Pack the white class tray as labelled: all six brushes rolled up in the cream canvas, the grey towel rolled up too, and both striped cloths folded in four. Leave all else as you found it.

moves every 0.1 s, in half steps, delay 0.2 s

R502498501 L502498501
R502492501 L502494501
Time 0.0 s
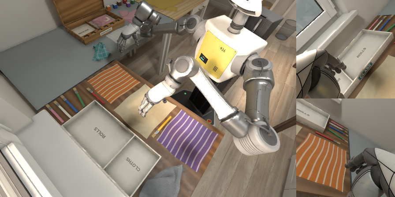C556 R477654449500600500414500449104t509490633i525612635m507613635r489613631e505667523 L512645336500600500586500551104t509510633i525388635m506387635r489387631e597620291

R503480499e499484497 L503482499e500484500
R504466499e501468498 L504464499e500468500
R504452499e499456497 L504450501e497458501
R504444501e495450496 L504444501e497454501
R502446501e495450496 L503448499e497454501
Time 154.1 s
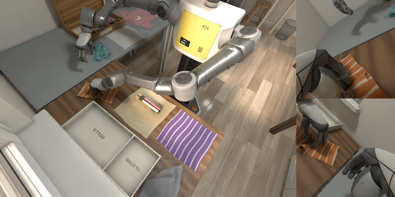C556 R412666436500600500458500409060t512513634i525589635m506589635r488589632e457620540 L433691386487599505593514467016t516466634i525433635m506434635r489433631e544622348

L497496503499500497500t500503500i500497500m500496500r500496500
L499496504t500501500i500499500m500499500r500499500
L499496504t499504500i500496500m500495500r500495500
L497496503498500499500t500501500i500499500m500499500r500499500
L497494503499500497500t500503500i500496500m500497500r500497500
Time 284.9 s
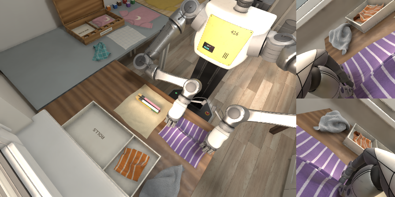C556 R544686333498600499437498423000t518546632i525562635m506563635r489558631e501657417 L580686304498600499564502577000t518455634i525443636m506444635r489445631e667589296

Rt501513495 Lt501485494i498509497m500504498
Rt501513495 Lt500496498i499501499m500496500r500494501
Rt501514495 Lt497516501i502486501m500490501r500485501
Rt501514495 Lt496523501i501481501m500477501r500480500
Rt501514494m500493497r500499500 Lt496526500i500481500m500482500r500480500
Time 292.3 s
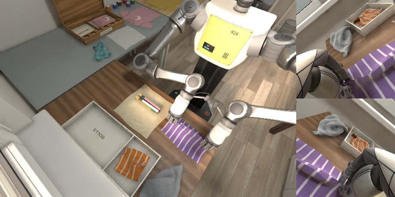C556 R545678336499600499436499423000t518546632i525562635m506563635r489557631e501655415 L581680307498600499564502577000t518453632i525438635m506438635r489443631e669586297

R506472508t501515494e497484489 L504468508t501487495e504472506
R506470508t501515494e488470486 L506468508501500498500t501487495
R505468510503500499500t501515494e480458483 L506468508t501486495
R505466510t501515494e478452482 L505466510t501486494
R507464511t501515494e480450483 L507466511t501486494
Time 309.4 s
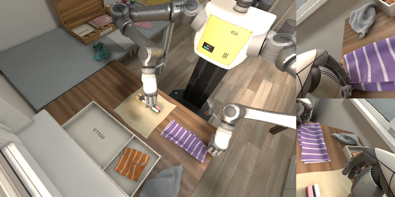C556 R511662356500600500509500400059t512513634i525588635m506589635r489589632e466610460 L589692303499600496533504594000t518452631i524437634m506440633r489440632e665595295

L502482501t498506502i500501500m500497501r500495500
L502474501t498511503i501497501m500494502r500493500
L501474503t498511503
L501484503
Li500499500
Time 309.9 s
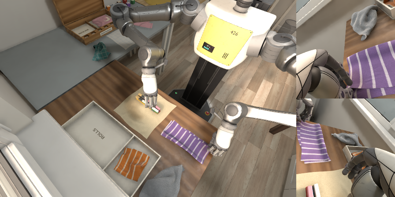C556 R511662356500600500509500400059t512513634i525588635m506589635r489589632e466610460 L589687303499600496533504594011t516462634i525435635m506435635r489434632e667592296

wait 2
L499498502
R505498497500498500500i500501500m500501500 L501496503i500499500m500499500r500499500
R527502481500488500500 L507488498500508500500
R550504462500478500500t500499500m500501500r500501500 L513478494503518499500
R562504453499474502500i500501500 L516474490503522499500t500501500i500499500m500499500
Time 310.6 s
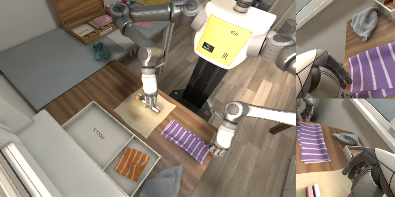C556 R512662355500600500511500401060t512513634i525589635m506589635r489589632e467611457 L590686303499600496533504594015t516465635i525434635m506434636r489433632e669591296

R562506453500474500500t500499500m500501500r500502500 L516474490503524499500
R558508456500474500500t500499500i500501500e515502433 L515474492503524499500t500502500i500499500m500499500r500499500e543470516
R553508458498474499500t500499500i500501500m500501500e516500436 L514476494503522499500t500501500e539470515
R550510462498476499500t500499500m500501500 L514476494502522501500t500502500i500498500m500498500r500498500e541476517
R548510463498478499500t500499500i500501500m500501500 L515476492502524501500t500500499i500499500m500499500r500499500e542478520
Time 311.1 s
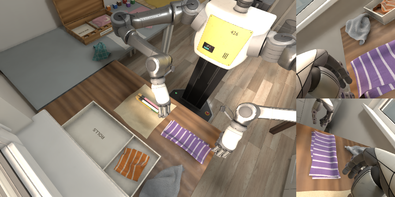C556 R528665342500600500535501406062t512512634i525590635m506590635r489591632e470612438 L593680300500600498553502585018t516466635i525433635m506432636r489432632e681583301

R546512467500480500500t500499500 L514476490502524501500t500502500i500498500m500498500r500498500
R544512468500480500500 L513478492501524498500t500501500i500499500m500499500r500499500
R541512469498482499500 L515478492501524498500t500503500i500498500m500498500r500497500
R536512472498484499500 L516478490500524500500t500501500i500499500m500499500r500499500
R535514476498484499500 L514478490500526500500t500503500i500497500m500497500r500497500
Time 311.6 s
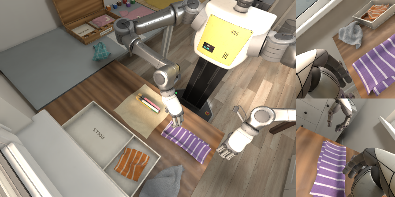C556 R541668332500600501553501415064t512511634i525591635m506591635r489591632e476614424 L597674297500600500570500571022t515468635i525430635m506430636r489430632e692577306

R535518476498484499500 L516478490500528500500t500501500i500499500m500499500r500499500
R533522475498484499500 L516478488500532500500t499504500i500496500m500496500r500496500e531490521
R533522477498484499500 L519478487500534500500t500501500i500499500m500499500r500499500e529492520
R533524477498486499500 L519478485500534500500t499504500i500496500m500496500r500496500e524488518
R530526478498486499500 L519478487500534500500t500501500i500499500m500499500r500500499e516484516
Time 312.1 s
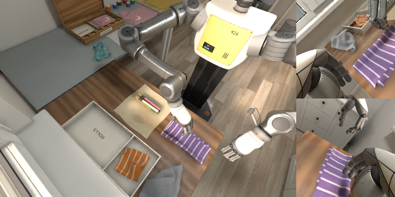C556 R550674324500600500566500424064t512511634i525591635m506591635r489591632e483616413 L602669294500600500587500549029t515472634i525427635m506427636r489426632e702574312

R528528480498488499500 L519480487500534500500t499504500i500496500m500496500r500497500e508482513
R526526483498488499500 L516480488500532500500t500501500i500499500m500500499r500499500e501482509
R521524486498490499500 L514484490501526498500t499504500i500497500m500497500r500496500e499486504
R516522488500492500500 L511486493499522497500t500501500i499500500m500499500r500499500e496488501
R513522492500494500500 L509490497498518499500t499504500i500496500m500496500r500496500e496494499
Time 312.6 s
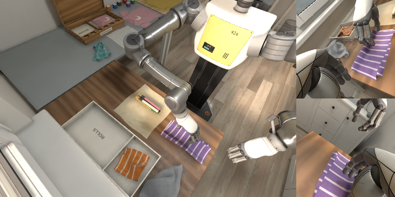C556 R558681318501600499575499433064t512511634i525591635m506591635r489591632e489620405 L607664289499600500598501521035t514475634i525423635m506424635r489423632e705570317

R508518496 L506492500500512500500m500496500e497500497
R504516501 Lm500497500r500497500e493500496
R501514503 Li500499500
R501510503
R499508502
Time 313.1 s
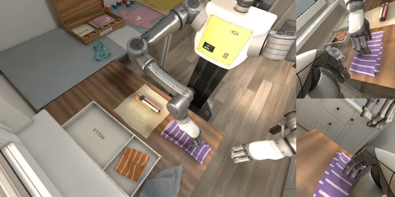C556 R561687316501600499577499436064t512511634i525591635m506591635r489591632e492623403 L608662288499600500600501509044t514479634i525419636m506419635r489419632e706569317

hold
hold
hold
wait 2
L499498504
hold
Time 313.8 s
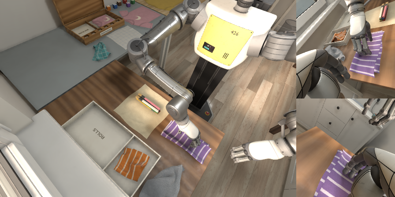C556 R561689316501600499577499436064t512511634i525591635m506591635r489591632e492624403 L608662288500600500600500510044t514479634i525419636m506419635r489418632e706569317

hold
R501502504
R501504504
R501506503
R499506502
R499506502
R499506504 L499498504
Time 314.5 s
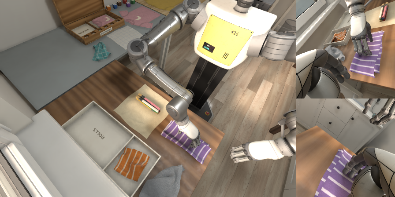C556 R561690316501600499577499436064t512511634i525591635m506591635r489591632e493625404 L608662288500600500600500510044t514479634i525419636m506419635r489418632e706569317

R501506504
R501506503
hold
hold
R499504504
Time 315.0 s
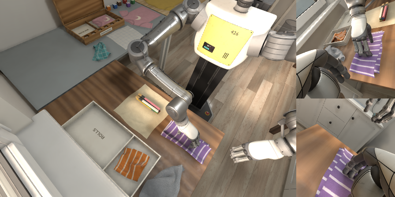C556 R561692316501600499577499436065t512510634i525591635m506591635r489591632e493626403 L608662288500600500600500510044t514479634i525419636m506419635r489418632e705569317

hold
Rt500502500i500498500m500499500r500499500
Rt500505500i500497500r500496500
Rt501512499i499493500m500497500r500494500
R499504504499500497500t501522498i499488500m500494500r500495500
Rt502530495i499484498m500490499r500496500
Rt502525495i499485498m500489499r500494500
R501502503t500512497m500491499r500492500
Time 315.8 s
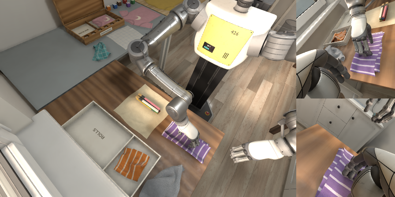C556 R561692316501600499577498436044t514524633i524581635m506586635r489586632e493626404 L608662288500600500600500510044t514479634i525419636m506419635r489418632e705569317

Rt498499501i500496500m500494500r500490500
Rt498495503i501500501r500492500
Rt497492503i501502501m500500501r500497500
Rt498490502i501505501r500502500
Rt498487502i501507501m500502501r500505500
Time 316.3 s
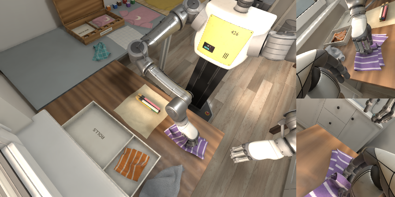C556 R561692316502600499577498436019t517537632i524570634m506575634r489573632e493626404 L608662288500600500600500510044t514479634i525419636m506419635r489418632e705569317

Rt498490502i500504501m500500501r500502500
Rt498492502i500503501
Rt499493502m500499501
Rt499493502
hold
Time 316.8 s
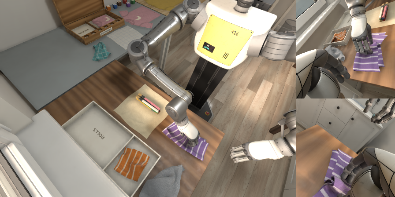C556 R561691316501600499577498436033t515527634i525576635m506576636r489576632e493626404 L608662288500600500600500510044t514479634i525419636m506419635r489418632e705569317

Rt499494501i500499500
hold
Rt500499500i500498500m500497500r500497500
Rt500503500m500498500r500496500
R499504504499500497500t501511498i500495499m500496499r500494500
R499504504t502521494i499489497m500494497
Rt503528490i499485496m500491497r500496500
Rt502521492
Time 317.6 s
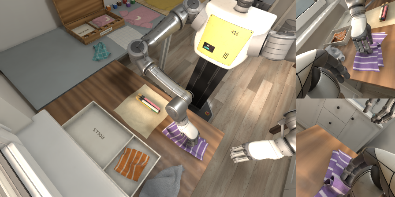C556 R561692316502600499577498436024t516532634i525572635m506572635r489571632e492626404 L608662288500600500600500510044t514479634i525419636m506419635r489418632e705569317

R499500502498500499500t500512496i499492498m500495499r500497500
Rt500510497i499492498m500496500r500497500
R499500504498500499500t500511496i499491497m500496499r500497500
Rt500512495i499489497m500495499r500496500
R501500503499500497500t500512495m500495499
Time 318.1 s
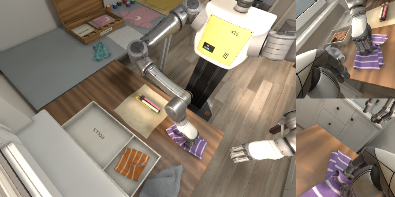C556 R561692316503600498577496436000t519549629i524565634m506565633r489566632e492627405 L608662288500600500600500510044t514479634i525419636m506419635r489418632e705569317

Rt500513495i499488496m500494499
Rt500514494i499487495r500498499
Rt501515494m499494498
Rt501515494r500498500
Rt501515494
Rt501515493i498486495m500494497
Rt501515493m500493497
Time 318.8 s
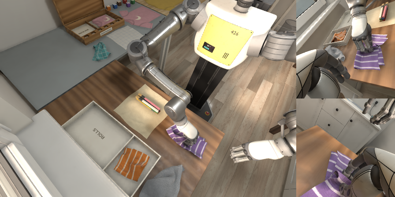C556 R561692316504600497577495436000t519549630i525565635m506563634r489561632e492627405 L608662288500600500600500510044t514479634i525419636m506419635r489418632e705569317

Rt501515493
Rt501515493r500499500
R499502504t501515493
Rt501515493i498485495
R499496502t501515494
R499492502501500503500t501516494r500499499
R499488502t501516493m500493498r500498499
R501482503501500503500t501517492i497484494
R501480504501500503500t501517492m500492497r500498500
R501480504501500503500t501517492
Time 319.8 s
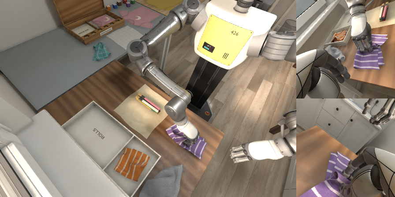C556 R561690316503600498577496436000t519549631i525565635m506563635r489560631e492626404 L608662288500600500600500510044t514479634i525419636m506419635r489418632e705569317

R499478502t501517492
R499476502502500501500t501517492i498483494
R499474502t501517492
R501472503501502503500t501518492e501476492
R501470503t501518492m499492497r500499500
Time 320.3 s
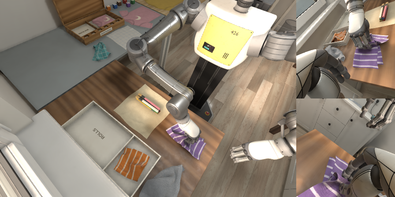C556 R561685316501600499577498436000t518548631i525565636m507562635r489558631e491622404 L608662288500600500600500510044t514479634i525419636m506419635r489418632e705569317

R501468503500502500500t501518492
R501466504500504500500t501518491
R499466504t501519491i498483493m500492496
R499478502500502500500t501519491
Rt501519491
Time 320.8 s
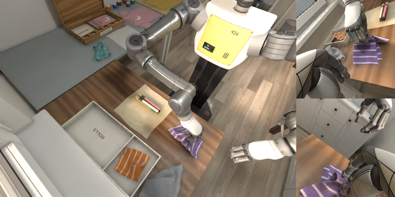C556 R561677316500600500575500434000t518548631i525564636m506562635r489558631e490616403 L608662288500600500600500510044t514479634i525419636m506419635r489418632e705569317

Rt501519491
Rt501519491
Rt501519491
R499494504t501519491
R499478504500502500500t501519491
R497460501500506500500t501519491
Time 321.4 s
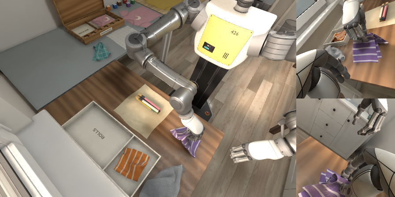C556 R561675316500600500575500434000t518548631i526564636m506562635r489558631e490615403 L608662288500600500600500510044t514479634i525419636m506419635r489418632e705569317

R494452500500506500500t501519491
R492450498500508500500t501519491
R492452499500508500500t501519491
R492456499500508500500t501519491
R490460499500510500500t501519491
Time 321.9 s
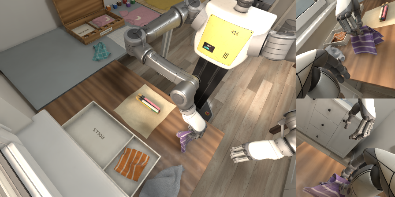C556 R559663315500600500570500429000t518548631i526564636m506562635r489558631e489609403 L608662288500600500600500510044t514479634i525419636m506419635r489418632e705569317

R490466499500512500500t501519491
R490474499500512500500t501519491e497480501
R489480496500512500500t501519491
R487486496500512500500t501519491
R484490497500512500500t501519491
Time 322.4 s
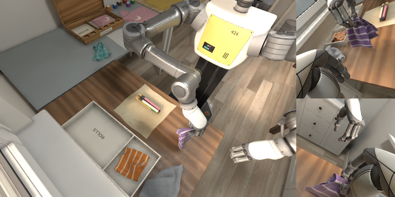C556 R556655314500600500563500422000t518548631i526564636m506562635r489558631e488603404 L608662288500600500600500510044t514479634i525419636m506419635r489418632e705569317

R484492497500514500500t501519491
R482492496497516501500t501519491
R482492496497516501500t501519491
R480492496500516500500t501519491
R478494495500518500500t501519491r500499500
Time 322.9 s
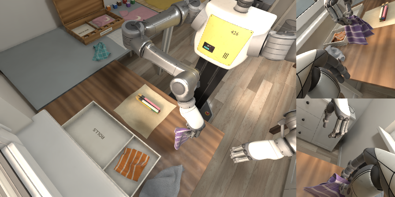C556 R552653312500600499551500414000t518548631i526564636m506562635r489558631e486603406 L608662288500600500600500510044t514479634i525419636m506419635r489418632e705569317

R477494495500520500500t501519491
R477494495500520500500t501519491
R475494494500520500500t501519491
R473494493499522502500t501519491
R471494491499524502500t501519491
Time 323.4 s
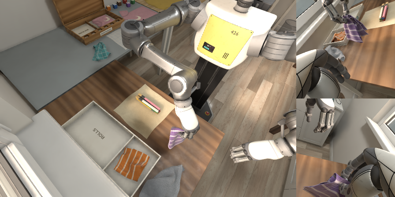C556 R546652309500600500535500406000t518548631i526564636m506562635r489557632e486603407 L608662288500600500600500510044t514479634i525419636m506419635r489418632e705569317

R469494492500524500500t501519491
R467494491498524499500t501519491
R467494491497526501500t501519491
R467496491500526500500t501519491
R465496491500528500500t501519491
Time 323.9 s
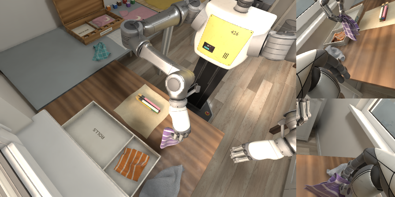C556 R537651306500600500512500401000t518548631i526564635m506562635r489557632e485603407 L608662288500600500600500510044t514479634i525419636m506419635r489418632e705569317

R464494488499528502500t501519491
R461496490499528502500t501519491e504492495
R459496489500530500500t501519491e506494494
R459496489500532500500t501519491 Le491494495
R459494489497532501500t501519491
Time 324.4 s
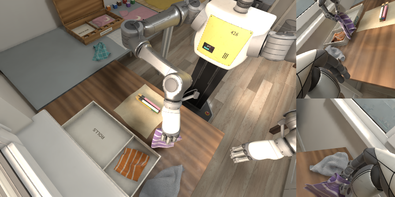C556 R527650303500600500485500401000t518548631i526564635m506562635r489557632e486603406 L608662288500600500600500510044t514479634i525419636m506419635r489418632e705569317

R458500488499532502500t501519491
R456494486500532500500t501519491
R456498486500534500500t501519491e514492482
R454496487499536502500t501519491e516496482
R452496487499536502500t501519491m500492496e517500480 Le494500494
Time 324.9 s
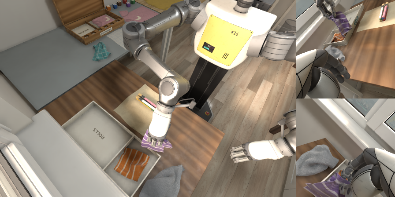C556 R515650298500600500455500410000t518548631i526564635m506562635r489557632e488603403 L608662288500600500600500510044t514479634i525419636m506419635r489418632e705569317

R456498488500532500500t501519491e518500476
R473500493500520500500t501519491 Le497508497
R492494499497508501500t501519491
Rt501519491
Rt501519491
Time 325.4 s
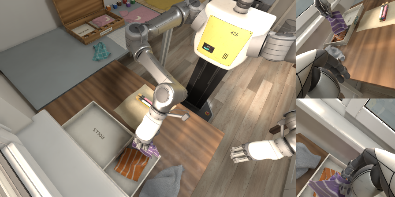C556 R506649295500600500436500423000t518548631i526564635m507562635r489557632e491601400 L608662288500600500600500510044t514479634i525419636m506419635r489418632e706569317

Rt501519491
Rt501519491
Rt501519491
Rt501519491
Rt501519491
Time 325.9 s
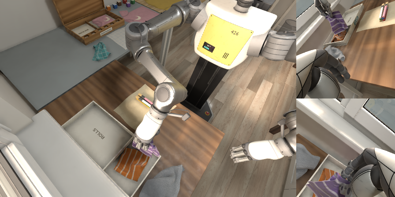C556 R506650295500600499436500423000t518548631i526564635m507562635r489557632e491602400 L608662288500600500600500510044t514479634i525419636m506419635r489418632e706569317

Rt501519491
Rt501519491
Rt501519491
Rt501519491
Rt501519491
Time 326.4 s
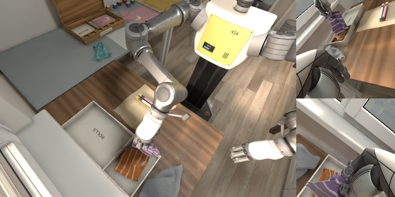C556 R506650295500600499436500423000t518548631i526564635m507562635r489557632e491602400 L608662288500600500600500510044t514479634i525419636m506419635r489418632e706569317

Rt501519491
Rt501519491
Rt501519491
Rt501519491
Rt501519491
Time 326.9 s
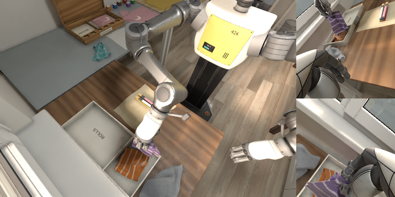C556 R506650295500600499436500423000t518548631i526564635m507562635r489557632e491602400 L608662288500600500600500510044t514479634i525419636m506419635r489418632e706569317

Rt501519491
Rt501519491
Rt501519491
Rt501519491
Rt501519491
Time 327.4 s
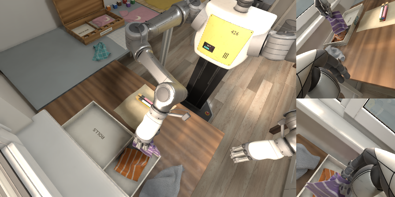C556 R506650295500600499436500423000t518548631i526564635m507562635r489557632e491602400 L608662288500600500600500510044t514479634i525419636m506419635r489418632e706569317

Rt501519491
Rt501519491
Rt501519491
Rt501519491
Rt501519491
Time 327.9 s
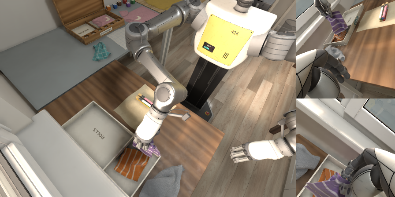C556 R506650295500600499436500423000t518548631i526564635m507562635r489557632e491602400 L608662288500600500600500510044t514479634i525419636m506419635r489418632e706569317

Rt501519491
Rt501519491
Rt501519491
Rt501519491
R496498501500496500500t501519491
R486500498500486500500t501519491
R480502498500480500500t501519491
R478502497500478500500t501519491
R478502495500478500500t501519491
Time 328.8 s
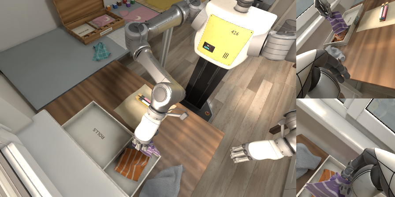C556 R504650294500600500443500418000t518548631i526564635m507562635r489557632e490602402 L608662288500600500600500510044t514479634i525419636m506419635r489418632e706569317

R482504496500480500500t501519491
R486508498498482499500t501519491
R490514499498484499500t501519491
R492520499500486500500t501519491
R492526499500486500500t501519491
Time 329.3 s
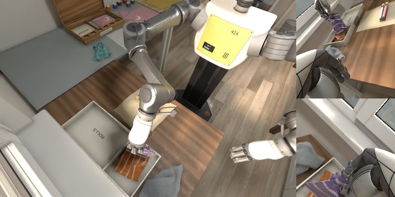C556 R499653292500600500459500409000t518548631i526564635m507562635r489557632e488604404 L608662288500600500600500510044t514479634i525419636m506419635r489418632e706569317

R496524501498490499500t501519491
R497514501t501519491
R499502502500498500500t501519491
Rt501519491
Rt501519491
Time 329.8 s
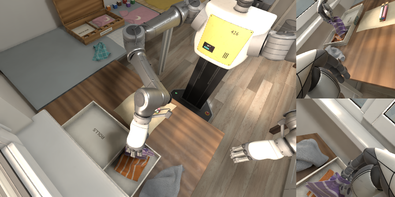C556 R498658292500600500466500406000t518548631i526564635m507562635r489557632e488607404 L608662288500600500600500510044t514479634i525419636m506419635r489418632e706569317

Rt501519491
Rt501519491
Rt501519491
Rt501519491
Rt501519491
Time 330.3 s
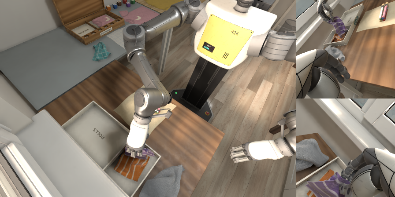C556 R498658292500600500466500406000t518548631i526564635m507562635r489557632e488606404 L608662288500600500600500510044t514479634i525419636m506419635r489418632e706569317

Rt501519491
Rt501519491
R499500502t501519491
R497512497t501519491
R495522490t501519491
R492526485t501519491
R492526485t501519491
R494526486t501519491
R492524485t501519491
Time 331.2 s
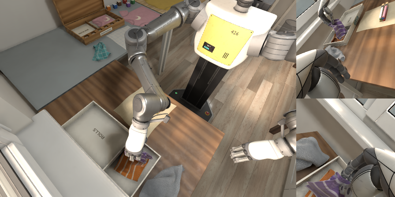C556 R497664288500600501467501406000t518548631i526564635m507562635r489557632e491610401 L608662288500600500600500510044t514479634i525419636m506419635r489418632e706569317

R492524485t501519491
R492522487t501519491
R492522487t501519491
R492522487t501519491
R494524486500502500500t501519491
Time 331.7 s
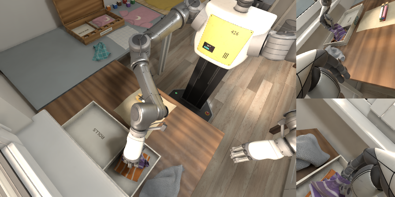C556 R494671283500600501467501406000t518548631i526564635m507562635r489557632e496614397 L608662288500600500600500510044t514479634i525419636m506419635r489418632e706569317

R492522485t501519491
R492522485500502500500t501519491
R492520485503502499500t501519491
R490520486t501519491
R490520484502502501500t501519491
